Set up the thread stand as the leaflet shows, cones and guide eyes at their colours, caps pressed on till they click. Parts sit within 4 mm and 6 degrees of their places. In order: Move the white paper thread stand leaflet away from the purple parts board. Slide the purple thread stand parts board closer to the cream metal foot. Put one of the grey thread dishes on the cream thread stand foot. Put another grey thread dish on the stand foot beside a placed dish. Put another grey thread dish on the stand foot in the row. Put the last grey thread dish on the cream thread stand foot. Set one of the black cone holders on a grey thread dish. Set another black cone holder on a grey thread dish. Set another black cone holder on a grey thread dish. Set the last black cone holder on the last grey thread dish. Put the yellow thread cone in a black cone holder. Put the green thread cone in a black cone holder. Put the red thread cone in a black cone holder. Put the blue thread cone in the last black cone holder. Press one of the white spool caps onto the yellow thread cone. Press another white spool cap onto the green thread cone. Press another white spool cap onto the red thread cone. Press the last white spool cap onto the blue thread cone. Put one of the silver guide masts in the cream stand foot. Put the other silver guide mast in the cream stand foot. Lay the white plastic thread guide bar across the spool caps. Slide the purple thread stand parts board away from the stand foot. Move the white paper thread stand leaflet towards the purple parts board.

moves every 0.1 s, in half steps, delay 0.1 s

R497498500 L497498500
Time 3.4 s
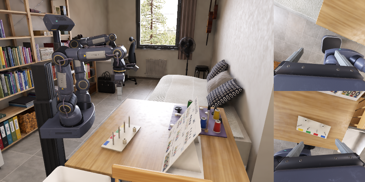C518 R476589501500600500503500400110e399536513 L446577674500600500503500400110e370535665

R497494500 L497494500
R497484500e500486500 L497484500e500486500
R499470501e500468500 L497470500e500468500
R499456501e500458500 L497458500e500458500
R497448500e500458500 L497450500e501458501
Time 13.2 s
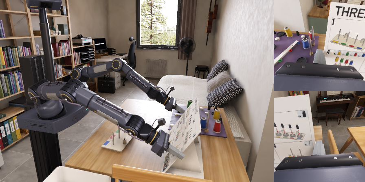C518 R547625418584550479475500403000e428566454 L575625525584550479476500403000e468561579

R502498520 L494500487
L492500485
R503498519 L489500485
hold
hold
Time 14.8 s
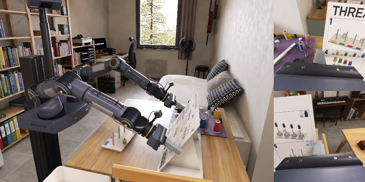C518 R541614409583550475472498404000e424558453 L571615514584550481477501403000e465558573

R499536514 L477534459
R506538524 L482536468
R507530529 L483528472
R507524532 L483518475
R507518532 L483512475
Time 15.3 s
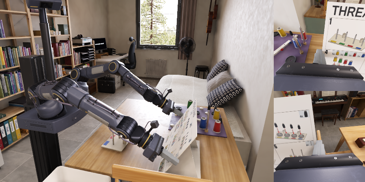C518 R539622404583550474471498404000e422564449 L568623509584550480476502403000e464563568

L484506477
L484502477496506501500
hold
hold
R506502522 L488502489
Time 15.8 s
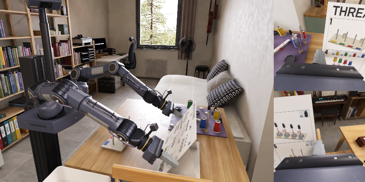C518 R538624404583550474470498404000e422565448 L568625509584550480476502403000e464564568

R504502510 L490502501
R494498503503494500500 L490498509
R483490496 L485494516
R462478499 L466480522
R447468510 L449468521e484436518
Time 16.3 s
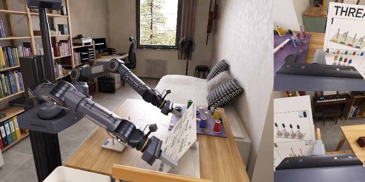C518 R536624403583550477473500404000e420566446 L566624511584550477474500404000e464560570

R451468514 L451470517
R465478512 L465480512
R485490508 L483490508
R494496503
hold
